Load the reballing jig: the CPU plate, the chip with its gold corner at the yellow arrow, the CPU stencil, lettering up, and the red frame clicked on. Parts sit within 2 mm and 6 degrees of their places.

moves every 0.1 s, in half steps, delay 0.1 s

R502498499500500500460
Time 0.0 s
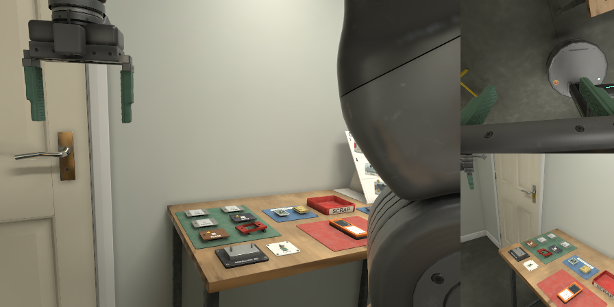C509 R446506359500600500599500514110e518418309

R506502506500502500460
R512506517500504500460
R524512536500508500500
R537520557500512500460
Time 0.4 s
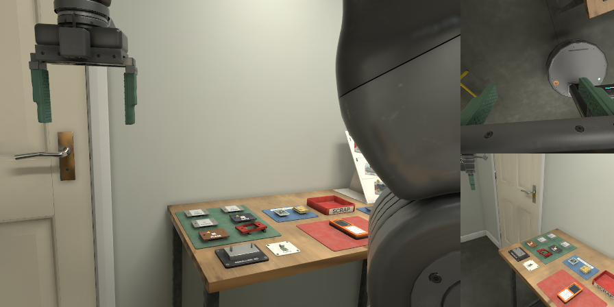C509 R447507362500600500599500512097e517418310

R548528574500518500472
R554532585500522500500
R557536588500526500500
R557538588503530501500
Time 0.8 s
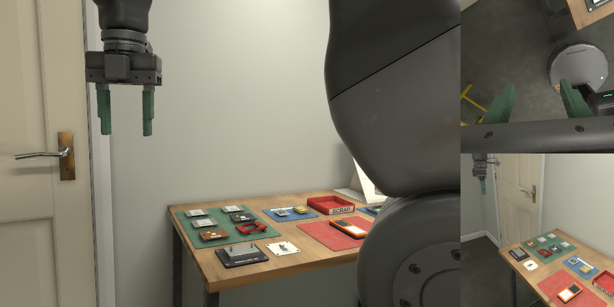C509 R456512376500600499600500500059e516419315

R557538588502532499500
R555538589500532500500
R555542587500532500500
R555542587502532499500
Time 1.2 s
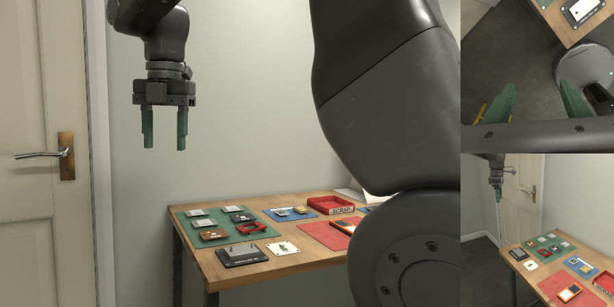C509 R469522398500600499597500474059e514422326

R555542587502534499500
R554544585502534499500
R556544584502532499500
R556544584502532499500
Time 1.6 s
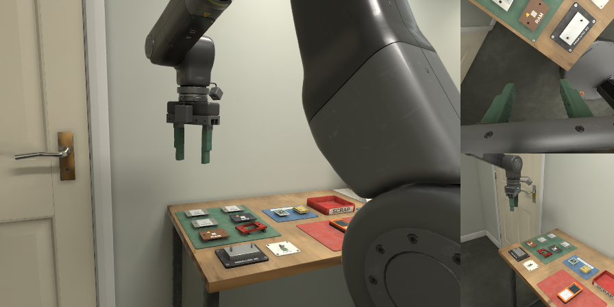C509 R480531416500600499587500451059e511427340

R553546583500532500500
R553548583500532500500
R553548583502532499500
R552550581502532499500
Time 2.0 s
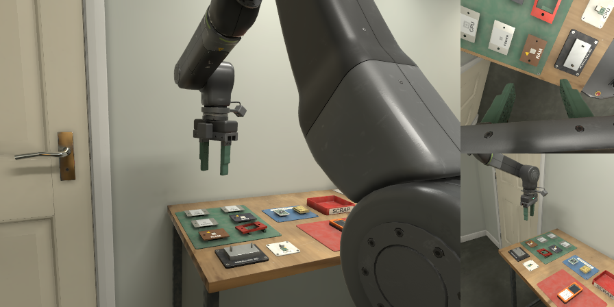C509 R490540433500600499575499434059e511436355

R550552580502532499500
R550554580503532501500
R552554579503530501500
R551558577500528500500
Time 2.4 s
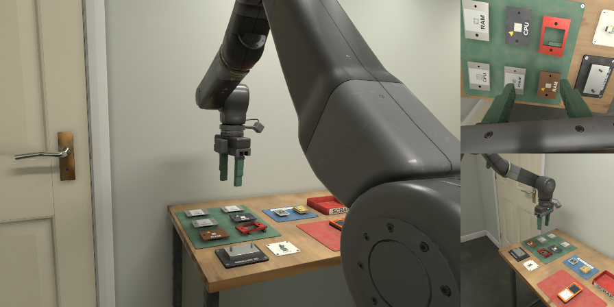C509 R502553453500600500555500416059e513447371

R545560571500524500500
R539560560502520499500
R528550541502514499500
R514536522502508499500
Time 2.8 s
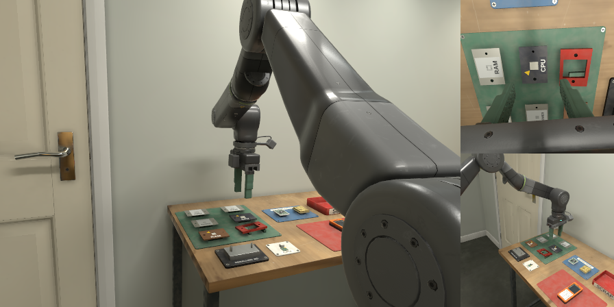C509 R512567467500600499540499408059e516462385

R505520509
hold
hold
hold
hold
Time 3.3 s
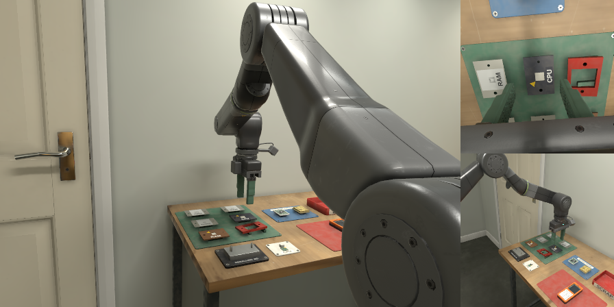C509 R513571469500600500538500407059e517467388

hold
R501496496
hold
hold
hold
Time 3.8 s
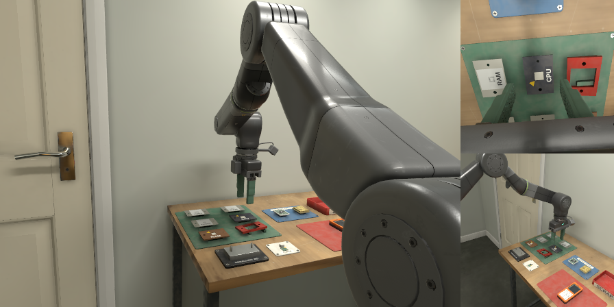C509 R513570469500600500538500407059e517466388

R499508496
R499518496
R498528494
R497534492
R495538493500502500500
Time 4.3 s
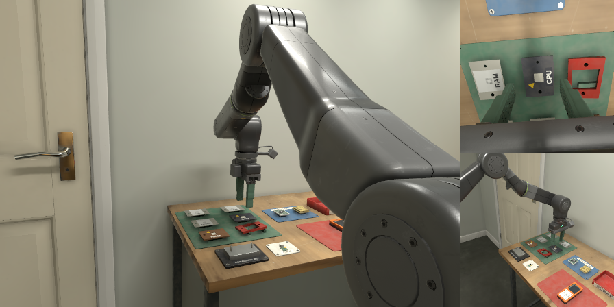C509 R512574469500600500538500407059e516468389

R496538495
R499532498
R501524497
R502514499
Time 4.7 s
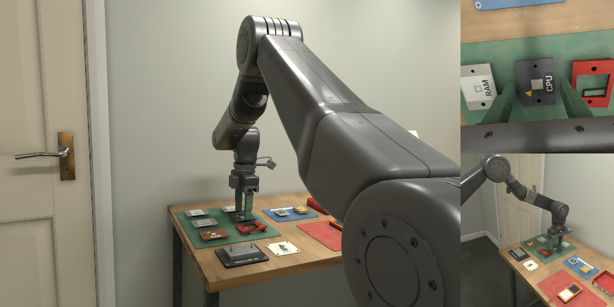C509 R512582468500600500537500407059e515472391

R499508498
R499504498
hold
R501498497500500500482
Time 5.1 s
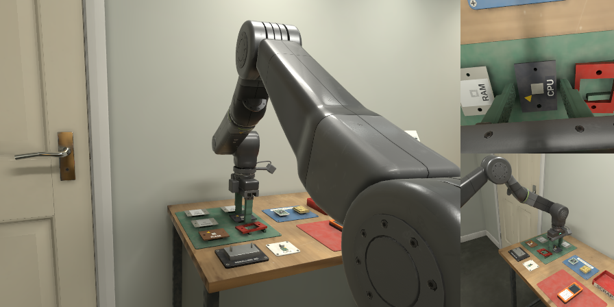C509 R511584468500600500537500407059e515473391

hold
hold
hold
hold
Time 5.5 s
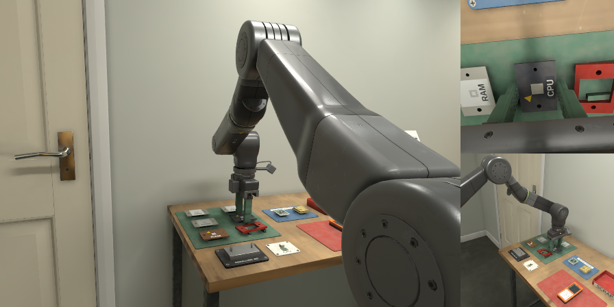C509 R512585468500600500537500407049e515473391

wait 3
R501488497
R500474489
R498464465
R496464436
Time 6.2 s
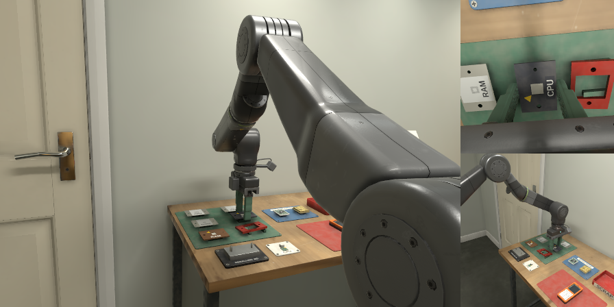C509 R511581466500600500537500407049e515471390

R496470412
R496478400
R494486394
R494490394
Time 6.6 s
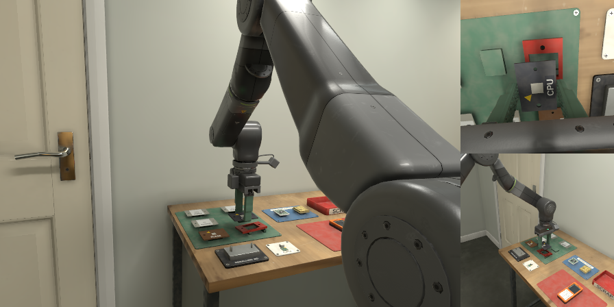C509 R511576450500600500537500407050e515457380

R496496393
R494500394
R495504402
R496508417
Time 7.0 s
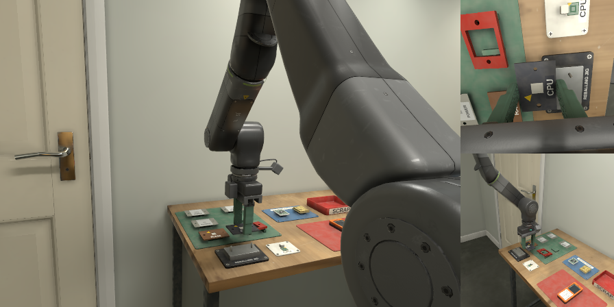C509 R509576425500600500537500407049e514445369

R498510441
R499510467
R501506485
R501502496
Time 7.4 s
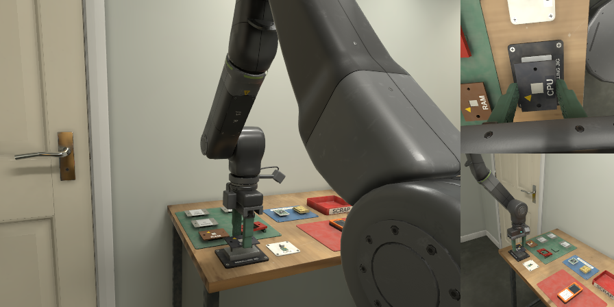C509 R508578414500600500537500407049e512441364

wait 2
R501502497
R501504497
R501508497
R500510500
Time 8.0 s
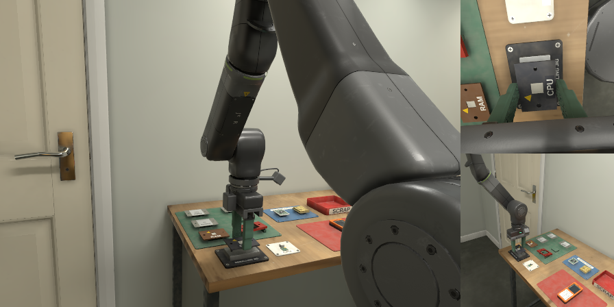C509 R508578414500600500537500407049e512442364

R500512500
R499512498501500502500
R501510497
R501508497
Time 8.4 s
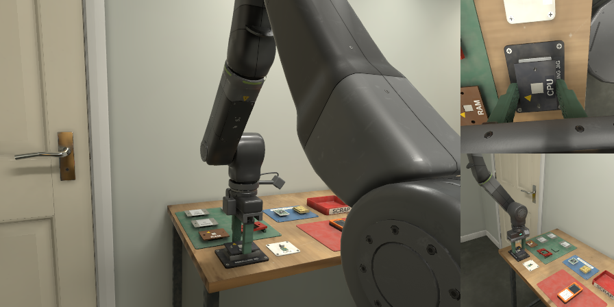C509 R508581414500600500537500407049e511443366

hold
R500502500
hold
hold
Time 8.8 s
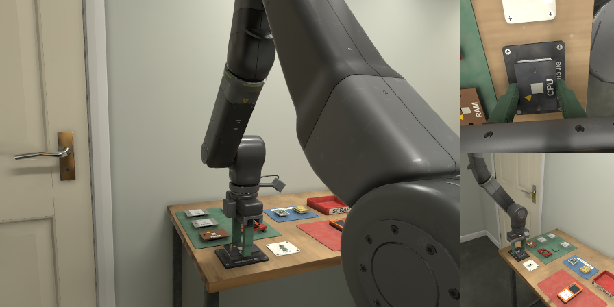C509 R508582414500600500537500407049e511444367

R499500498500500500510
hold
hold
hold
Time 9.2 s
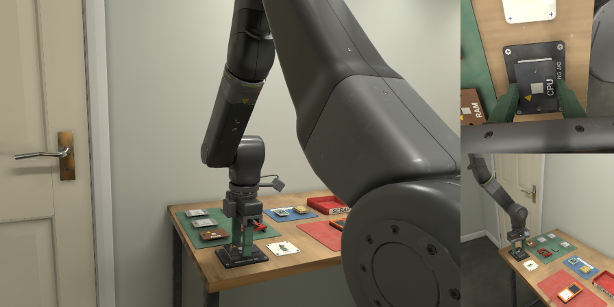C509 R508582414500600499537499407057e511444367

hold
R502498499
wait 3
R501488497
R504478499502494499500
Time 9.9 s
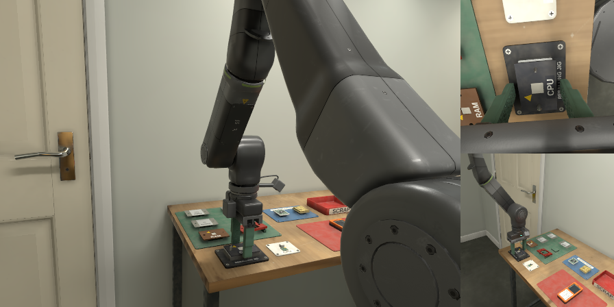C509 R508582414500600500537500407059e511444367

R513474502502478499500
R525474506500460500461
R543480512500440500500
R555488516500422500500
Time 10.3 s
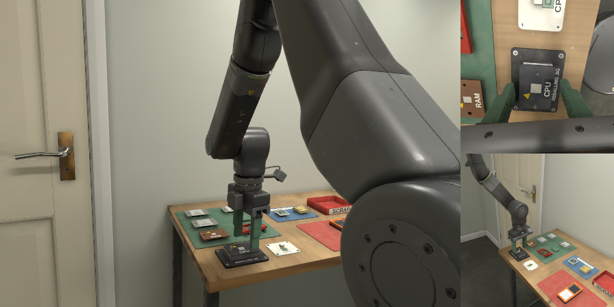C509 R512577415500600500556500417058e514441364

R564494519500414500500
R569498520500414500500
R566504519500414500500
R561508516500414500500
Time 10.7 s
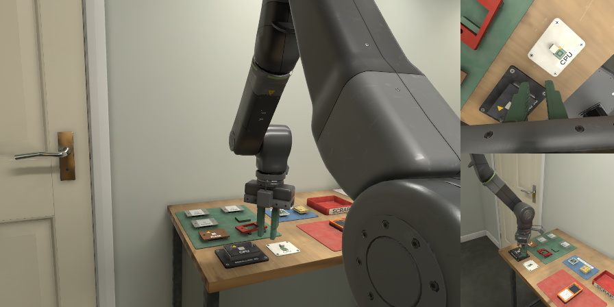C509 R524576419500600500591500458020e521441367

R550512514500414500500
R538512510502420499500
R521510505502438499500
R511508502500458500500
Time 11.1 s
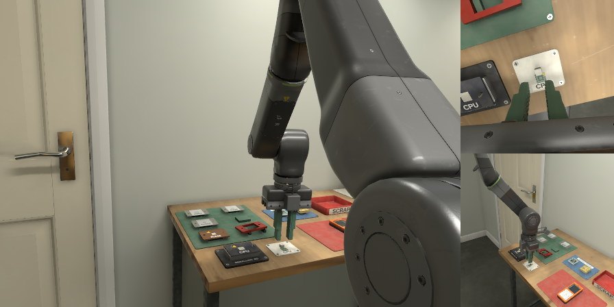C509 R535579423499600500598501519020e528443371

R504506501499480498500
hold
R499498498502500499500
R499498498
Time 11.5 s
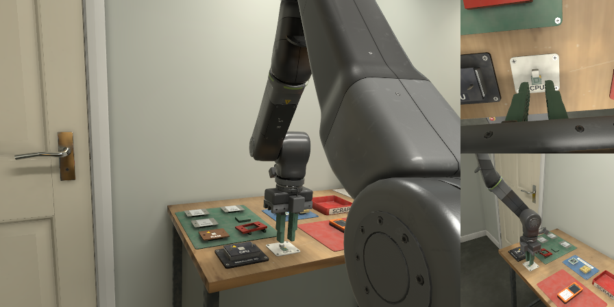C509 R536580423500600500593500537020e528445372

hold
R499500498
R501508496
R501518491
R500522494
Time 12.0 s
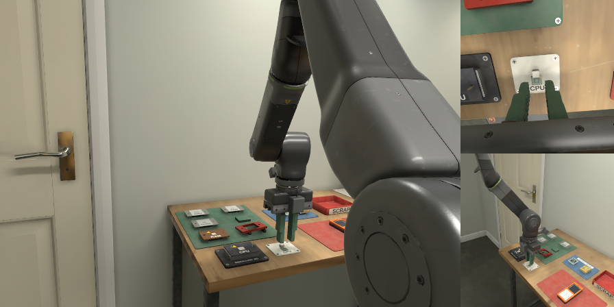C509 R536581423500600500593500537020e528445372

R499520496
R499516498
R501512497
R506506500
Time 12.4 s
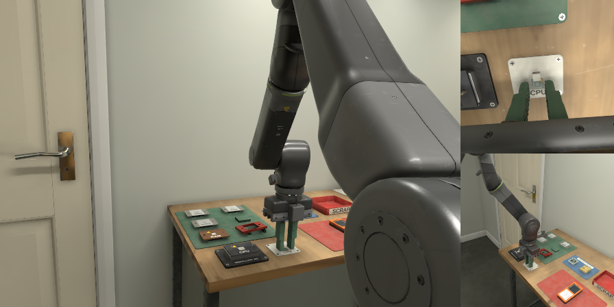C509 R536585422500600500593500537020e527447375

R512500504
R520500508
R524500508
R526500508
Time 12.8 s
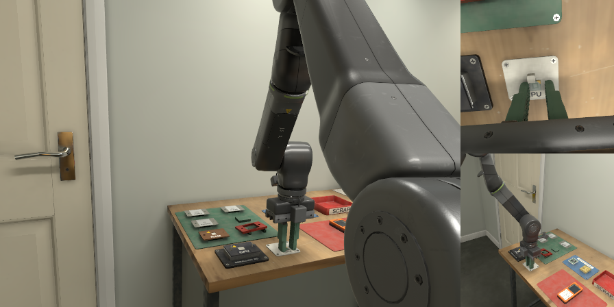C509 R538586423500600500593500537020e529448376

R526500508
R522500507
R517500505
hold
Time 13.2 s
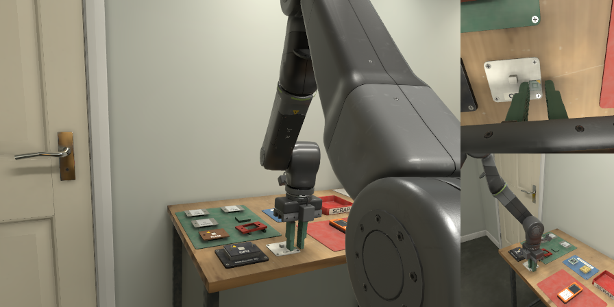C509 R543586425500600500593500537020e532449377

R502498499
R500494500500500500500
R500488500500504500500
R502482499500520500500
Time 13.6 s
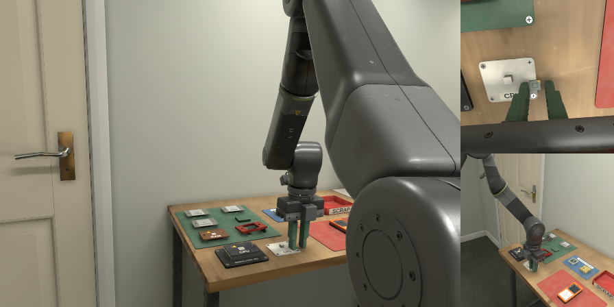C509 R544586426500600500593500537020e533449377

R502482499500542500500
R503488501500570500500
R503494503500592500500
R505496502500602500500
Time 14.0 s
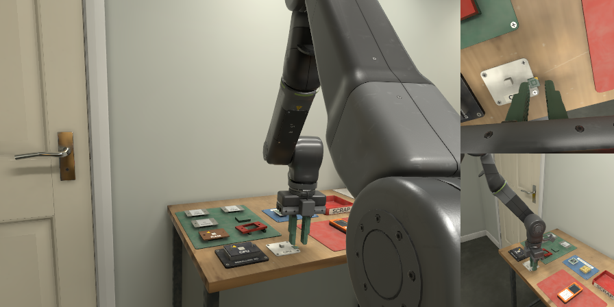C509 R545583426500600500600500507020e533447376

R505496502500606500500
R503496503500606500500
R503496501500602500500
R503496501500584500500
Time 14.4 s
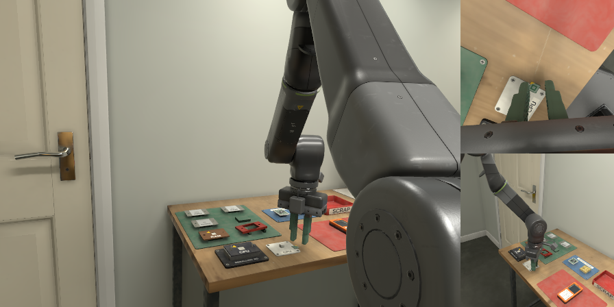C509 R546582427500600500577500436020e534447376

R503496501500564500500
R502498499500536500500
hold
R499500498500502500500
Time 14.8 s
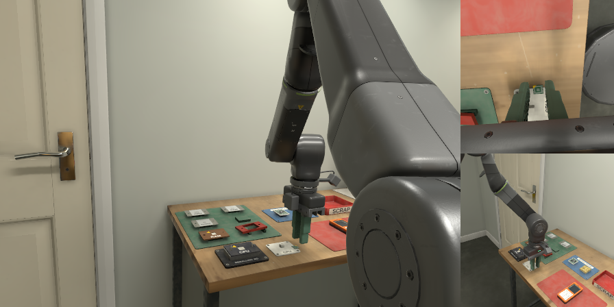C509 R546582427500600500538500407020e534447376

hold
hold
R501502497500500500503
R502508499
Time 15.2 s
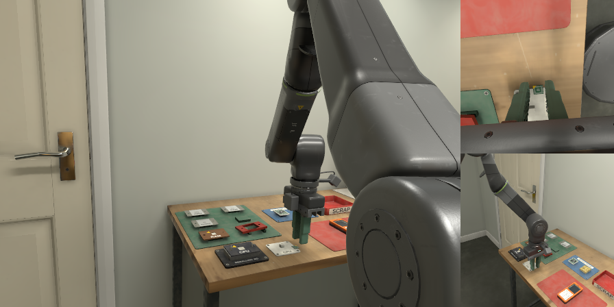C509 R546582427500600500537500407020e534447376

R502514499
R501518497
R499516498
R499510498
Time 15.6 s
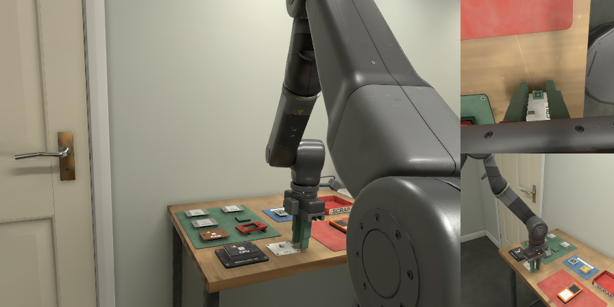C509 R547586427500600499537500407023e534449378

hold
hold
R499498498502500499497
R499500498502500499496
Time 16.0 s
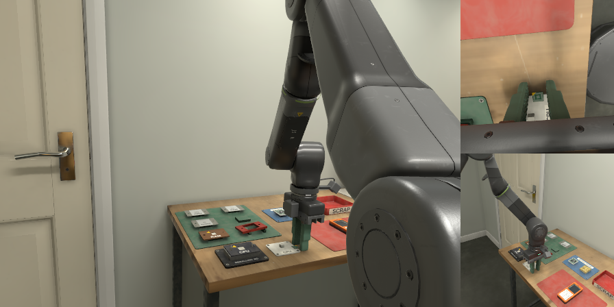C509 R547586427500600500537500407023e534450378

hold
R501498497500500500497
hold
R499498498500500500497
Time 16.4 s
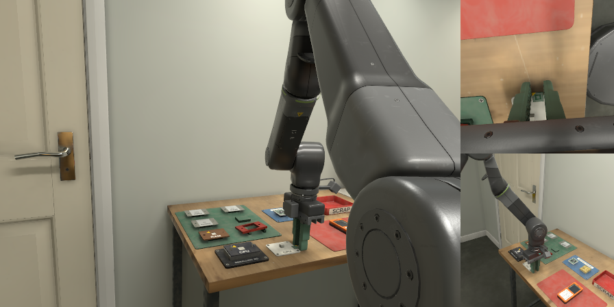C509 R547586427500600500537500407016e534450378

hold
hold
hold
R499488498500498500500
R495476498500494500500
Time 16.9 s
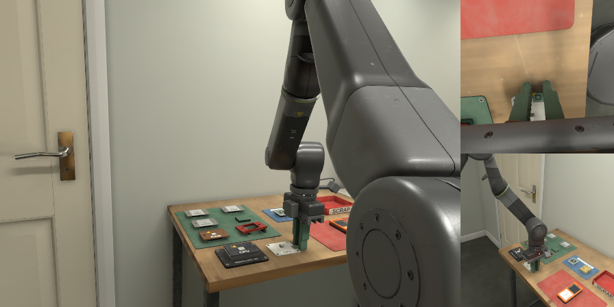C509 R546586427500600500537500407015e534450378

R478468491501480497500
R460466484502460493500
R442468480506438487500
R429474479507422485500
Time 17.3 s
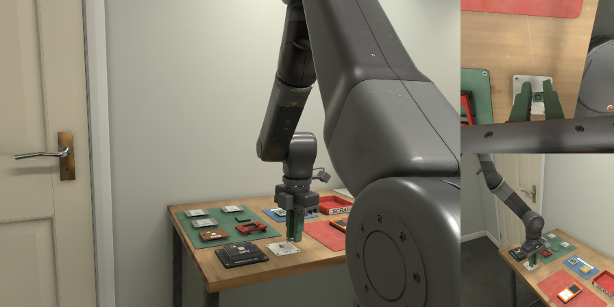C509 R541580425503600502556499417015e531446374

R422478477509414484500
R420484478512414487500
R418490479516414490500
R420492480518414491500
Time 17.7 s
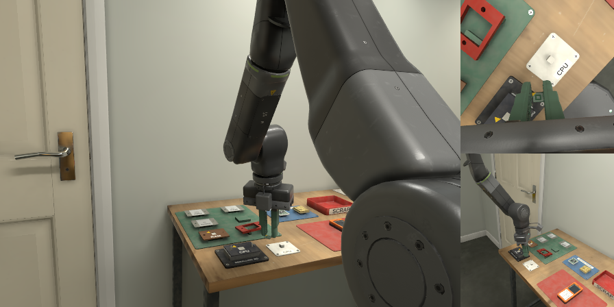C509 R524576421510598514594496466015e519440365

R430498483517416494500
R440502486516422496500
R461506491513440500500
R478508493509460501500
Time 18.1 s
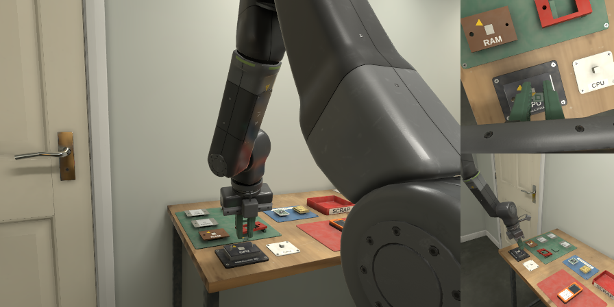C509 R509576418501595530597492525015e512438360

R493506498505480502500
hold
hold
hold
